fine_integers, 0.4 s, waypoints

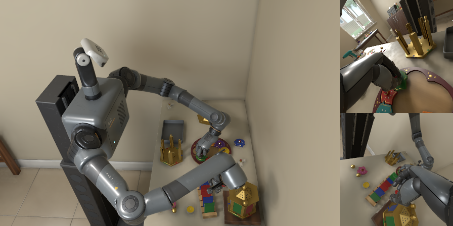R 562 -139 1006, 0 0 -100, -50 87 0, 21, tips 17 28 124, 25 66 125, 6 65 124, -13 40 66. L 467 182 821, -11 -4 -99, 55 83 -10, 4, tips 17 -37 122, 24 -55 124, 6 -60 125, -14 -43 56. Base. Camera 590 -847 2050, -19 72 -67, 98 20 -6
56168,-13918,100573,-8039,30338,24,2108,1707,2786,12377,2524,6592,12454,560,6496,12420,-1311,4020,6644,46738,18161,82133,-8888,-29154,1106,378,1682,-3732,12234,2423,-5499,12358,560,-6019,12463,-1359,-4315,5647,0,0,0

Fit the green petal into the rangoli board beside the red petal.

56189,-13970,100554,-8039,30339,30,2145,1689,2742,12351,2532,6575,12450,560,6491,12423,-1326,4018,6654,46808,18148,81600,-8905,-29153,1088,0,1797,-5308,11717,2424,-5104,12253,560,-4735,11869,-1346,-4285,5582,-2,0,0
